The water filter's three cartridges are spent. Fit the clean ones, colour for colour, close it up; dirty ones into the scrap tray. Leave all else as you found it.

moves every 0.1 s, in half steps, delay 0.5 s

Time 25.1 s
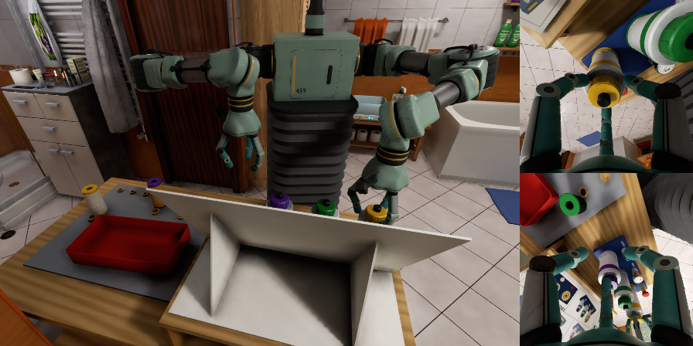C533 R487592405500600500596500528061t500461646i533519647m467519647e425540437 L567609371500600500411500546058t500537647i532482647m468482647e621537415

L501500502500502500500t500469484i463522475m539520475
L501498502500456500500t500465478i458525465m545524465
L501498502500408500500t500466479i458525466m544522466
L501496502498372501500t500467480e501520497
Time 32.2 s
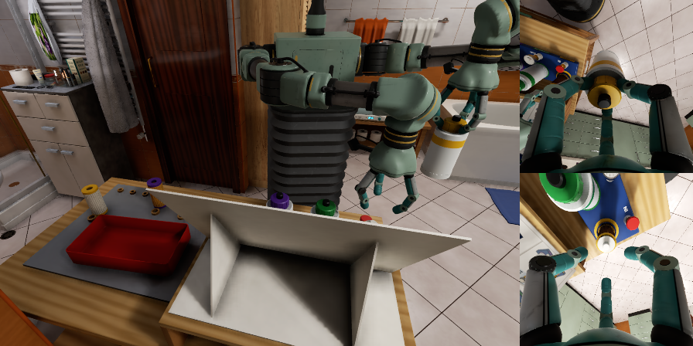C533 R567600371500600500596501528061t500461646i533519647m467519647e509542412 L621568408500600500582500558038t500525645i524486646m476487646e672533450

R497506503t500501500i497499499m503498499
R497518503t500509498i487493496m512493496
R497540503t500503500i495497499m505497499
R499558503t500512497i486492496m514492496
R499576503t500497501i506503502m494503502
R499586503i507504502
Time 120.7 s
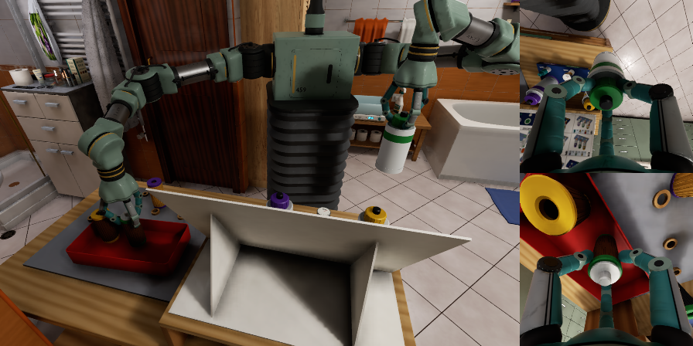C533 R404631390500600499596500528044t500470646i525515645m474515645e409554459 L591568416500600500592500539038t500525644i522487645m474486645e656531433

R503478501 Lt499476488
R503462501t500499500i501500500 Lt499476488
R501452502t500504500i497498500m503498500 Lt499476488
R500450500t500505500i496498500m504497500 Lt498476488
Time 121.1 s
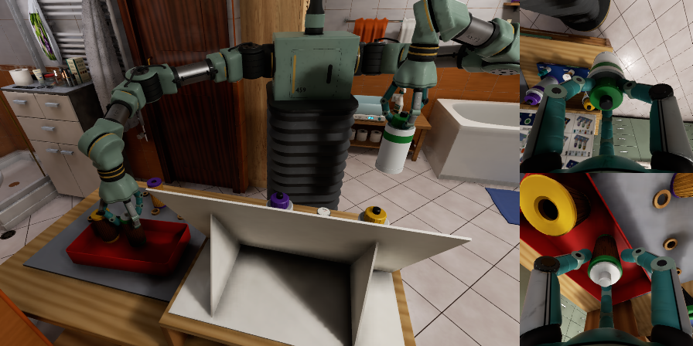C533 R404631390500600500596500528050t500467646i529517646m471517646e409554459 L591568416500600500592500539038t500525644i522487645m474486645e656531433

R501458502502500499500t500505500i496498500 Lt498476488
R503472501t500505500i496498500m504498500 Lt498476488
Rt500505500i496498500m504498500 Lt498476488
Rt500505500i496498500m504498500 Lt498476488
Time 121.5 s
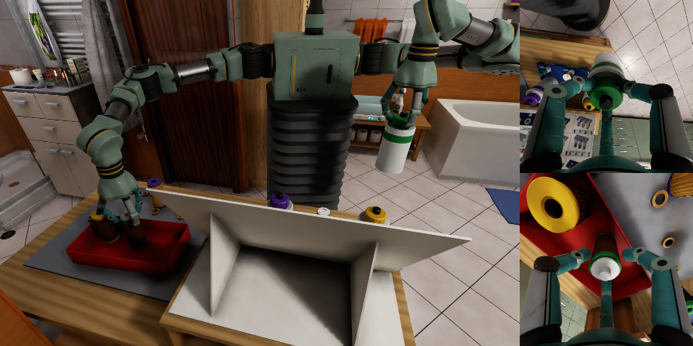C533 R404628390500600499596500528053t500465647i530517646m470517647e409553459 L591568416500600500592500539038t500525644i522487645m474486645e656531433

Rt500505500i496498500m504498500 Lt498476488m544521465
Rt500505500i496497500m504498500 Lt498476488
Rt500505500i496497500m504498500 Lt498476488
R502502504t500505500i496497500m504498500 Lt498476488
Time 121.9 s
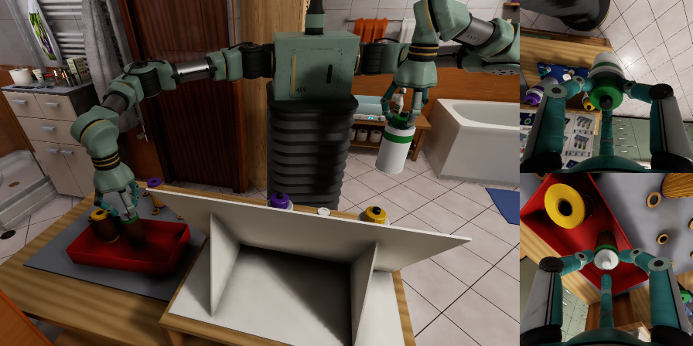C533 R404622390500600500596500528042t500472647i525515646m475514647e408551460 L591568416500600500592500539038t500525644i522487645m474486645e656531433

R502506504t500505500i496498500m504497500 Lt498476488i463515475
Rt500505500i496498500m504497500 Lt498476488
R503502501t500505500i496498500m504497500 Lt498476488m544521466
Rt500505500i496498500m505498500 Lt498476488
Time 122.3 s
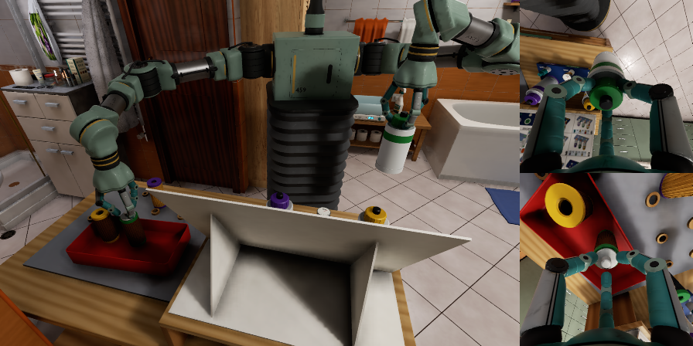C533 R404622390500600500596500528031t500478647i521512646m479512647e409550460 L591568416500600500592500539038t500525644i522488645m474486645e656531433

Rt500505500i496498500m505498500 Lt498476488
Rt500501500i496497500m505498500 Lt498477488
Rt500499500i496497500m500499500 Lt498477488
Rt500505497i495497497m505497497 Lt498477488
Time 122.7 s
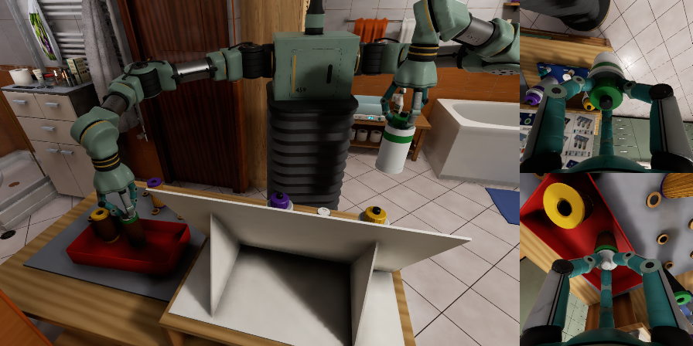C533 R404623390500600500596500528020t500484647i516510646m484509647e409551460 L591568416500600500592500539038t500525644i522487645m474486645e656531433

R502498504t500512494i488494493m512493493 Lt498477488
R502490504t500518491i482490488m520489487 Lt498477488
R503476503t500515493i484491490m518490490 Lt498477488
R509450505m517490489 Lt498477488
R521430508i484490490m518490489 Lt498477488
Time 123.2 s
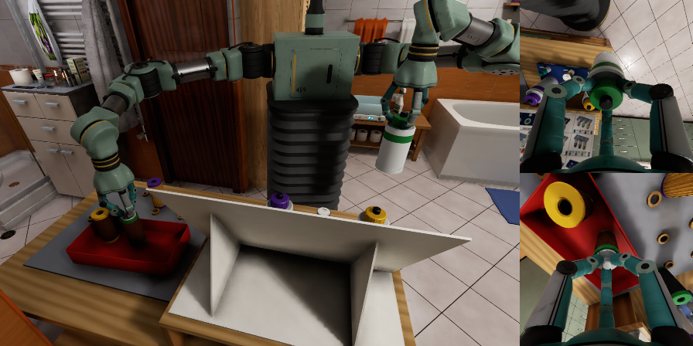C533 R404623390500600500596500528013t500486647i513507647m487507647e409551459 L591568416500600500592500539038t500525644i522487645m474486645e656531433

R555432515i483490489 Lt498477488i464515475
R589448522 Lt498477488
R615468527t500514492m519489488 Lt498477488m544521465
R629482530t500515492i482489488e498494501 Lt498477488
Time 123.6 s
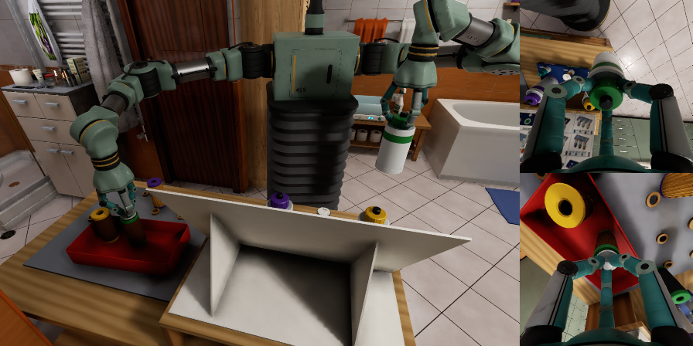C533 R404621390500600500596500528010t500489646i512507646m488507646e409551459 L591568415500600500592500539038t500525644i522487645m474486645e656531433

R635488532m520488487e503496492 Lt498477488
R637490533e508496483 Lt498477488
R637490533e514498476 Lt498477488
R635490532e516500467 Lt498477488
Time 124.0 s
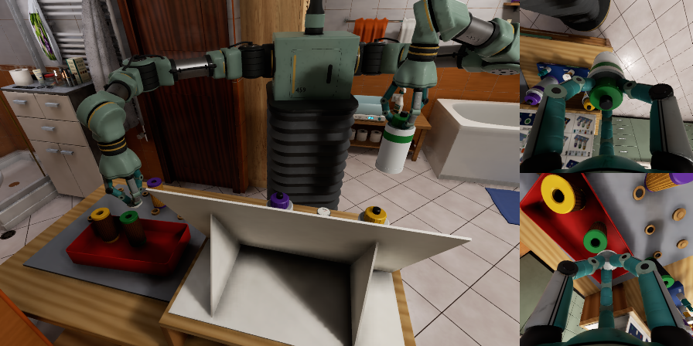C533 R412612392500600500596500528010t500489646i512507646m488507646e407547462 L591568416500600500592500539038t500525644i522487645m474486645e656531433

R625490529e520500461 Lt498477488
R609492528 Lt498477488
R584494521 Lt498477488
R558496516 Lt498477488
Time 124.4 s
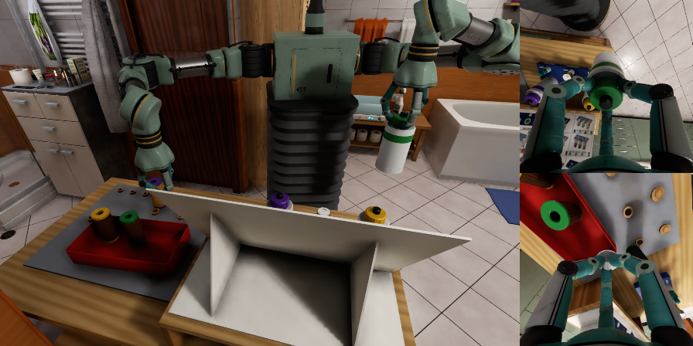C533 R433611396500600500596500528010t500489646i512507646m488507646e407546462 L591568416500600500592500539038t500525644i522487645m474486645e656531433

R533496509 Lt498477488
R516496506 Lt498477488
Lt498477488
Lt498477488
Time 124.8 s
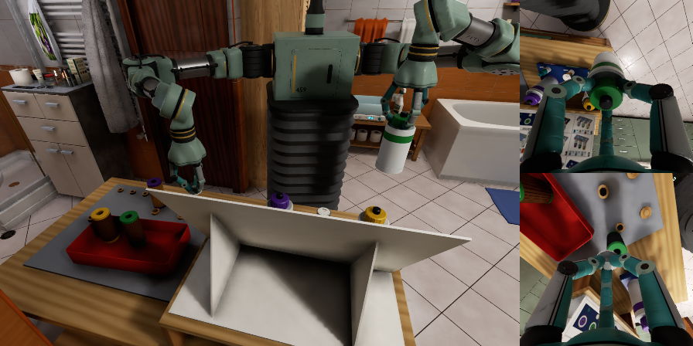C533 R452610401500600500596500528010t500489646i512507646m488507646e409546458 L591568416500600500592500539038t500525644i522487645m474486645e656531433

Lt498477488i463514475
Lt498477488
Lt498477489m544521466
Lt498477488
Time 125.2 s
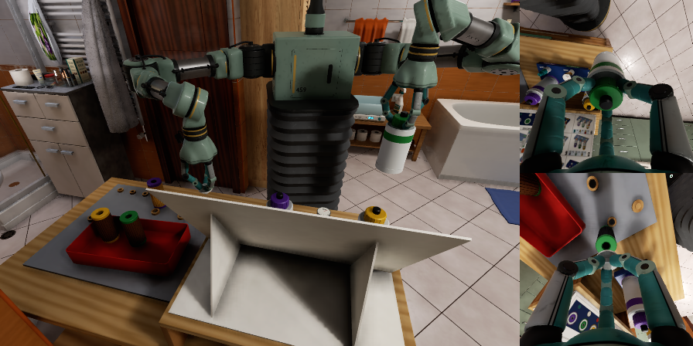C533 R458610402500600500596500528010t500489646i512507646m488507646e411546455 L591568416500600500592500539038t500525644i522487645m474486645e656531433

Lt498477488
Lt498477488
Lt498477488
Lt498477488
R501498502 Lt498477488
Lt498477488
Lt498477488
Lt498477489
Lt498477489
Lt498477488
R502502504 Lt498477488
R499510503 Lt498477488
R499526503 Lt498477489
R496546502 Lt498477489
R499554503 Lt498477488
R499550503498500501500 Lt498477488
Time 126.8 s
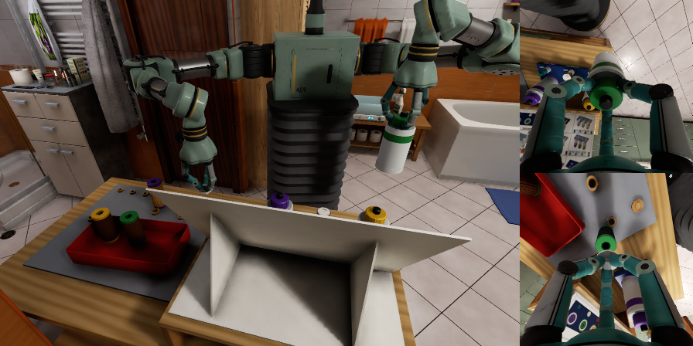C533 R458610402500600500596500528010t500489646i512507646m488507646e411546455 L591568416500600500592500539038t500525644i522487645m474486645e656531433

R501540502 Lt498477488
R501530502 Lt498477489
R501524502 Lt498477489
R502520504 Lt498477489
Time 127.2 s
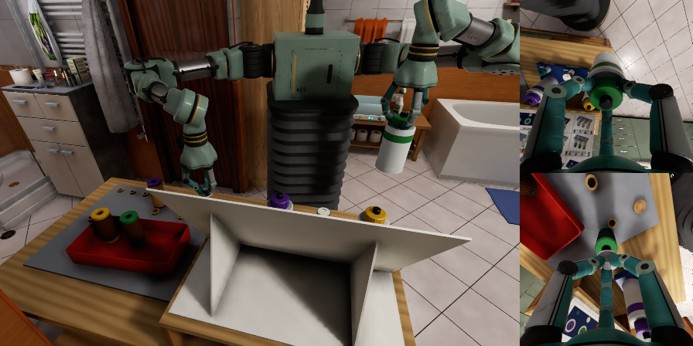C533 R457615402500600500596500528010t500489646i512507646m488507646e411548455 L591568416500600500592500539038t500525644i522487645m474486645e656531433

R501514502t500508496i490494494m510494494 Lt498477488
R501504502t500501500i499500500m501500500 Lt498477488
R501498502t500498500i501501500m499501500 Lt498477488
R502492504t500497500i502501500m498501500 Lt498477489
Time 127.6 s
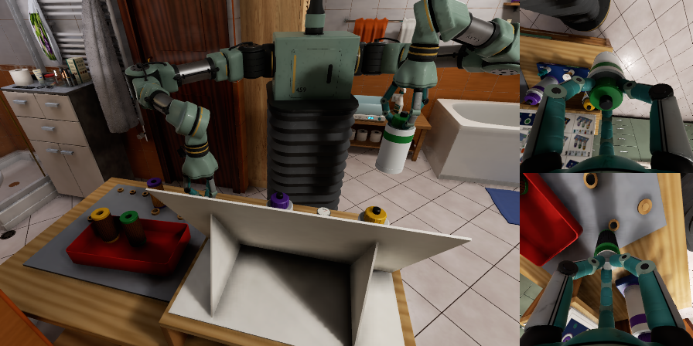C533 R457622402500600500596500528010t500489646i512507646m488507646e411551455 L591568416500600500592500539038t500525644i522487645m474486645e656531433

Rt500496499i503501499m497501499 Lt498477489
R501492502t500491500i507504500m493504500 Lt498477489
Rt500483500i514508500m487508500 Lt498477488
Ri511506500m489506500 Lt498477488
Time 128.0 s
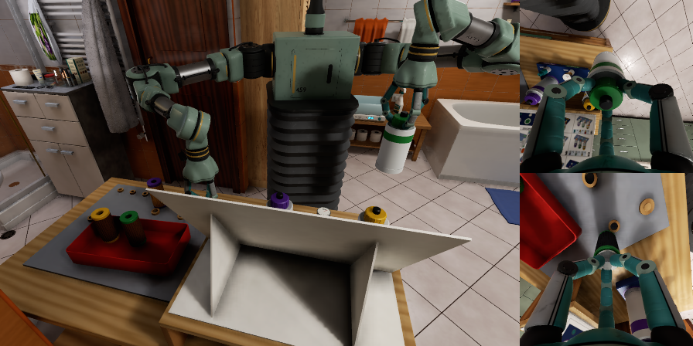C533 R457624402500600500596500528012t500488647i513508647m487508647e411553455 L591568416500600500592500539038t500525644i522487645m474486645e656531433

Ri507504500 Lt498477489
Lt498477489
Lt498477489
Rt500496500i504502500m496502500 Lt498477488
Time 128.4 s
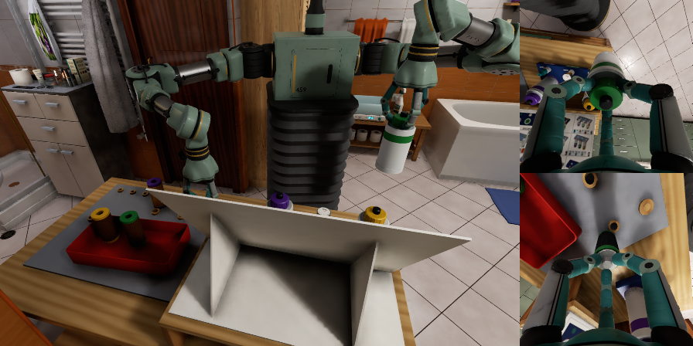C533 R457623402500600500596500528023t500481646i517510646m483510646e411552455 L591568416500600500592500539038t500525644i522487645m474486645e656531433

Lt498477488
Lt498477489
Lt498477489
R503500503t500498500i502501500m498501500 Lt498477489
R503508503 Lt498477488
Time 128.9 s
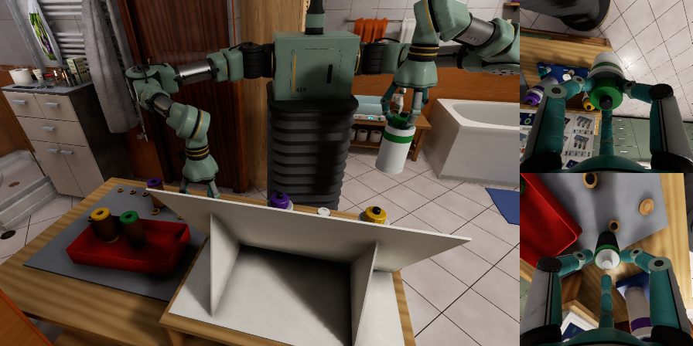C533 R457623402500600500596500528045t500469646i526515646m473515646e411552455 L591568416500600500592500539038t500525644i522487645m474486645e656531433

R503518503 Lt498477488
R503532503 Lt498477489
R503536503 Lt498477489
R503532503 Lt498477489
R503524503t500508500i493496500m507496500 Lt498477489
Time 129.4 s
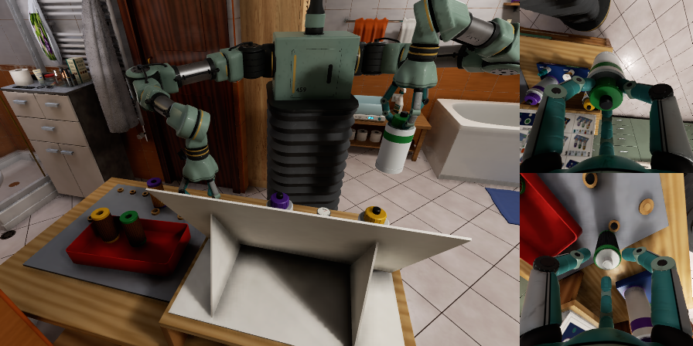C533 R457623402500600500596500528054t500465646i530517646m470517646e411552455 L591568416500600500592500539038t500525644i522487645m474486645e656531433

R503516501t500502500i497498500m503499500 Lt498477488i463513475
R501510502t500510497i487493496m513493496 Lt498477488
Rt500505500i496498500m504498500 Lt498477488
Rt500504501 Lt498477489m543521467
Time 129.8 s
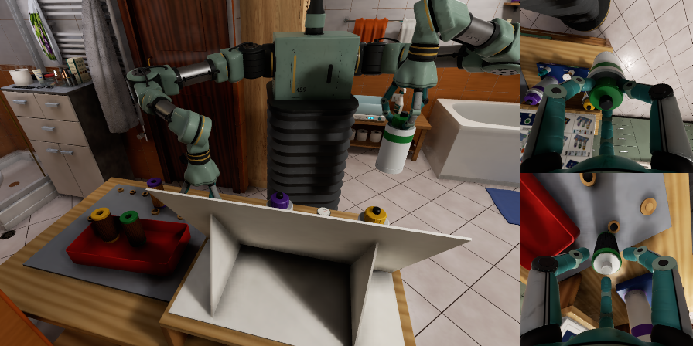C533 R457627402500600500596500528056t500464646i531518646m469518646e412554454 L591568416500600500592500539038t500525644i522487645m474486645e656531433

Rt500502500i496498500m504498500 Lt498477489i463514475
Rt500511496i484490493m516490493 Lt498477489
Rt500520490i474484485m526485485 Lt498477488
R501492502t500521490i474484484m526484484 Lt498477488
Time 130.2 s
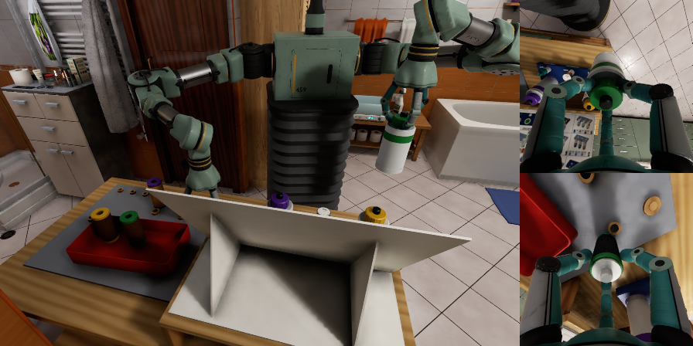C533 R458631402500600500596500528045t500468646i526515646m474515646e412556454 L591568416500600500592500539038t500525644i522487645m474486645e656531433

R502480504m525485485 Lt498477488
R509458505i475485485m524485486 Lt498477488
R518434510 Lt498477489
R542422521 Lt498477489m544521467
R574424537 Lt498477489
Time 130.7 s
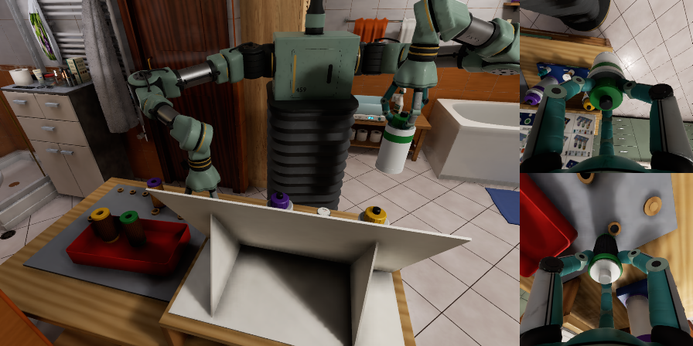C533 R457632402500600500596500528037t500472646i523513646m478513645e412556454 L591568416500600500592500539038t500525644i522487645m474486645e656531433

R601434549e525476458 Lt498477489
R618444557 Lt498477489
R627448553 Lt498477489
R631450542 Lt498477489
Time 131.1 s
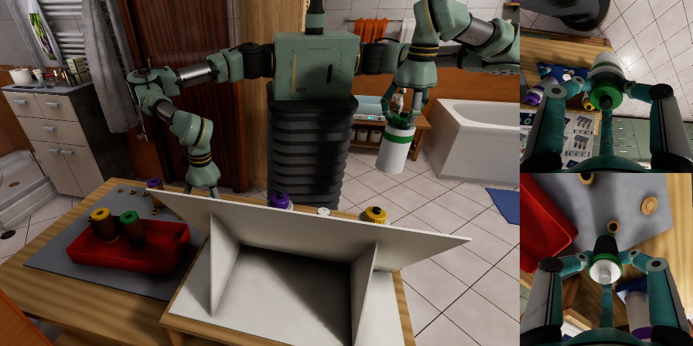C533 R458627402500600500596500528037t500472645i522513645m478514645e412554454 L591568416500600500592500539038t500525644i522487645m474486645e656531433

R633448528 Lt498477489
R636446514 Lt498477489
R637448498 Lt498477489
R636456481 Lt498477489
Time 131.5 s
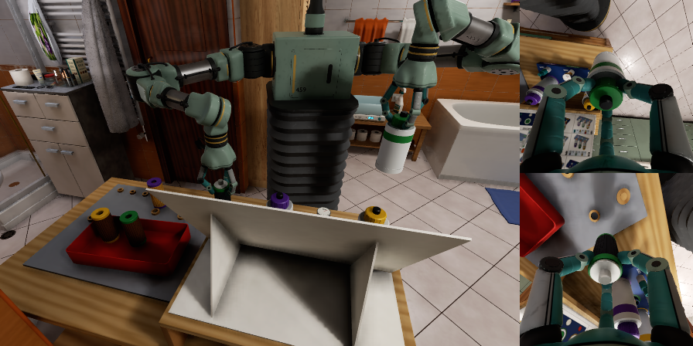C533 R471616409500600499596500528037t500472645i522513645m478514645e414551450 L591568416500600500592500539038t500525644i522487645m474486645e656531433

R631466459 Lt498477489
R624474440 Lt498477489m544520467
R616482422 Lt498477489
R608488408 Lt498477489
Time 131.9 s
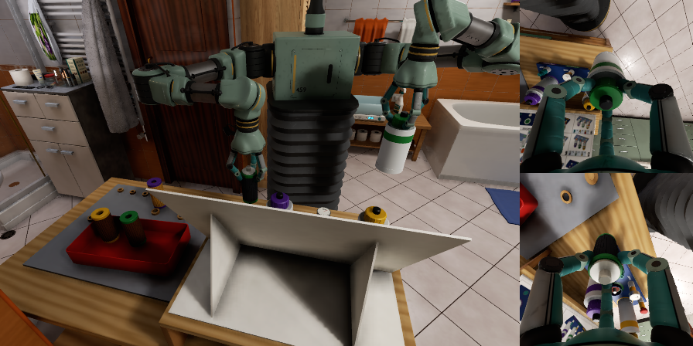C533 R492609414500600499596501528037t500472645i522513645m478514645e426549436 L591568416500600500592500539038t500525644i522487645m474486645e656531433

R597498399 Lt498477488
R589508392 Lt498477488
R575524394 Lt498477489
R558542406 Lt498477489
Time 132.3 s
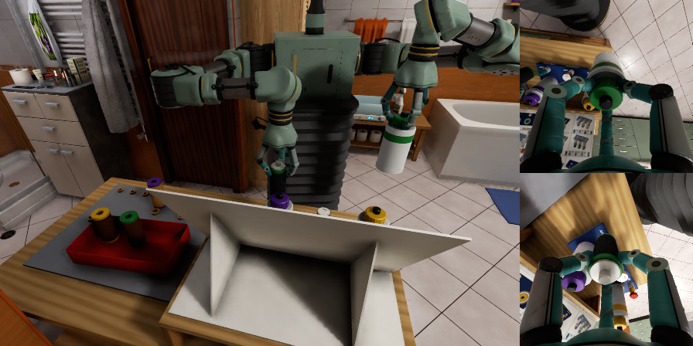C533 R513603409499600500596501528037t500472645i522513645m478514645e444546422 L592568416500600500592500539038t500525644i522487645m474486645e656531433

R540550427 Lt498477489
R523546453 Lt498477489
R510532474 Lt498477489
Lt498477489
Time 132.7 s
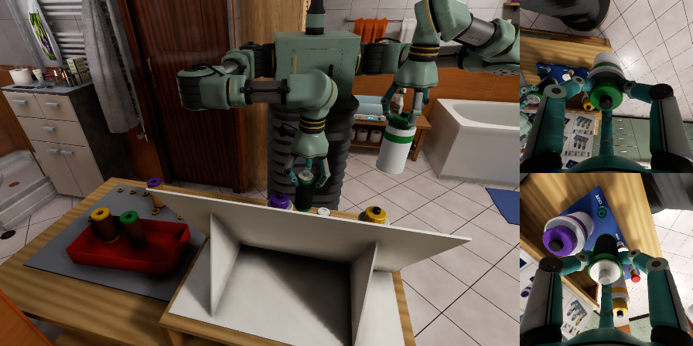C533 R530603393499600501596500528037t500472645i522513645m478514645e463545414 L592568416500600500592500539038t500525644i522487645m474486645e656531433

R500506496 Lt498477489
Rm523484486 Lt498477489
Lt498477489
Lt498477489
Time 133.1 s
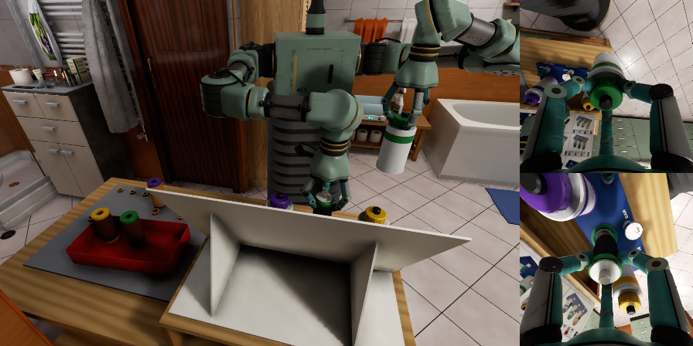C533 R539610380499600501596500528037t500472645i522513645m478514645e475548411 L592569415500600500592500539038t500525644i522487645m474486645e656531433

Lt498477489
Lt498477489
Lt498477489
Lt498477489
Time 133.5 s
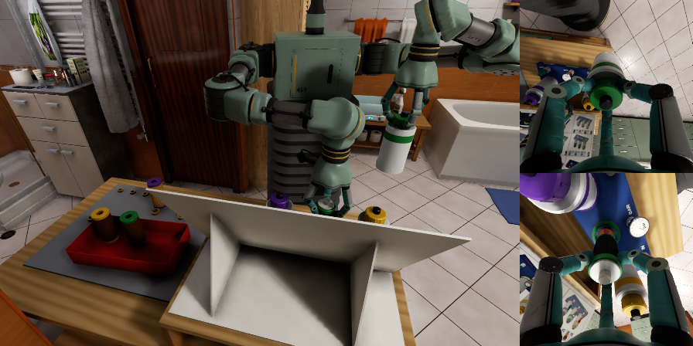C533 R539612378500600500596500528037t500472645i522513645m478513645e477550411 L592568416500600500592500539038t500525644i522487645m474486645e656531433

R497496503 Lt498477489
R495496504i476484486 Lt498477489
Lt498477489
Lt498477489
Lt498477489
Lt498477489
Lt498477489
Lt498477489
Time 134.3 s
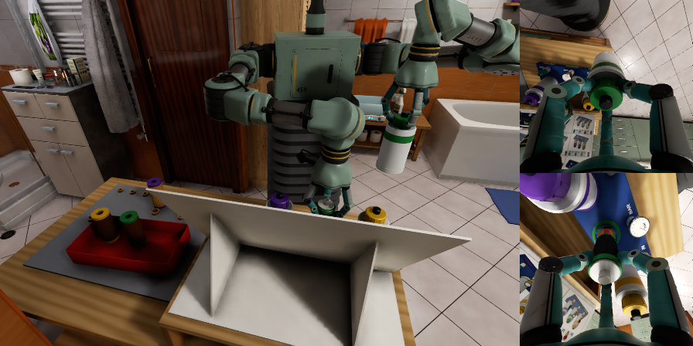C533 R539612378500600500596500528037t500472645i522513645m478513645e476550411 L592568416500600500592500539038t500525644i522487645m474486645e656531433

R497500503 Lt498477489
R497510503 Lt498477489
R498522505 Lt498477489
R500536504 Lt498477489
R499546503 Lt498477489
R499546503 Lt498477489
R497540503 Lt498477489
R497532503 Lt498477489
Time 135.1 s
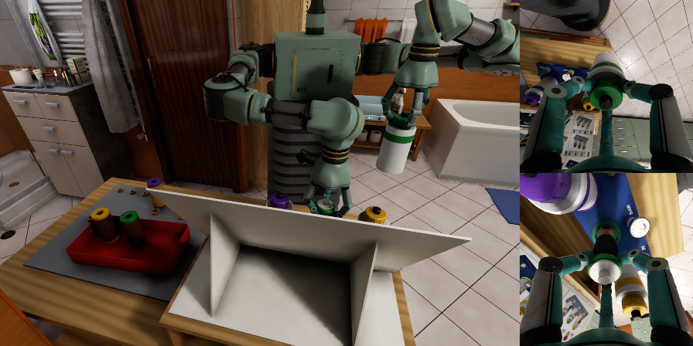C533 R539613378500600500596500528037t500472645i522513645m478513645e476550411 L592568416500600500592500539038t500525644i522487645m474486645e656531433

R497526503 Lt498477489
Lt498477489
R499508503 Lt498477489
Lt498477489
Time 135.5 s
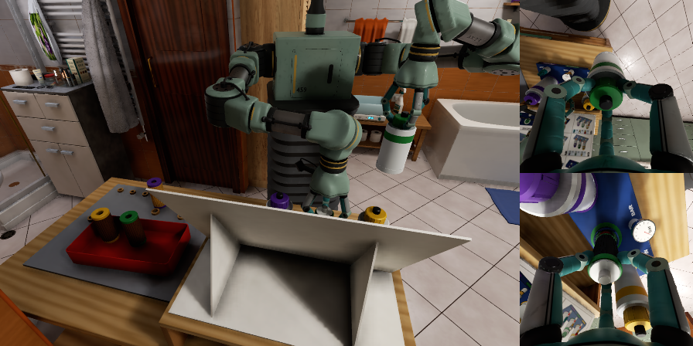C533 R539619378500600500596500528037t500472645i522513645m478513645e476555411 L592568416500600500592500539038t500525644i522487645m474486645e656531433

Lt498477489
Lt498477489
Lt498477489
Rt500516494i482487491m518488491 Lt498477489
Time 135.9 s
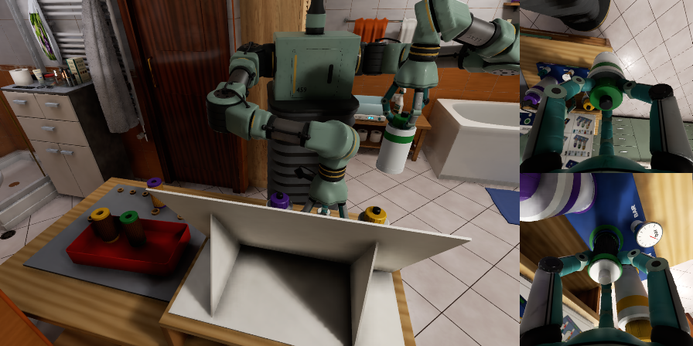C533 R539624378500600500596500528037t500472645i522513645m478513645e477558411 L592568416500600500592500539038t500525644i522487645m474486645e656531433

Rt500505498i493495497m506496497 Lt498478489
Rt500499500i501500500m499500500 Lt498478489
Rt500498500i502501500m498501500 Lt498477489
Rt500497500i502502500m497501500 Lt498477489m544520466
Ri502501500m498501500 Lt498477489
Rt500498500 Lt498478489m544520467
Rt500501500 Lt498478489
R497494503t500497500i505503500m496503500 Lt498478489
